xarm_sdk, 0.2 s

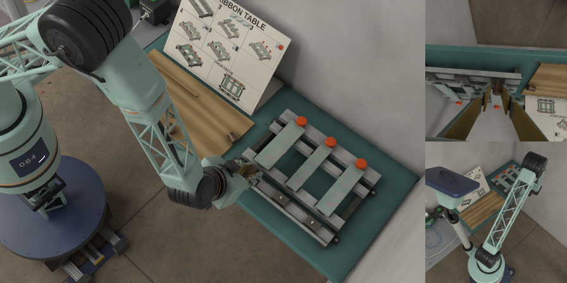R 726 389 91, 6 71 -70, -100 9 1, 30. Base. Camera 1019 -208 1349, -31 41 -86, 75 66 5
arm.set_servo_cartesian([725.8, 388.5, 91.4, 179.6, 45.8, -95.7])
arm.set_gripper_position(147)
base.move(0.0, 0.0, 0.0)

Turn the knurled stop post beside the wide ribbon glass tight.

arm.set_servo_cartesian([730.4, 414.2, 91.4, 180.0, 45.8, -95.9])
arm.set_gripper_position(139)
base.move(0.2, 0.1, 0.0)
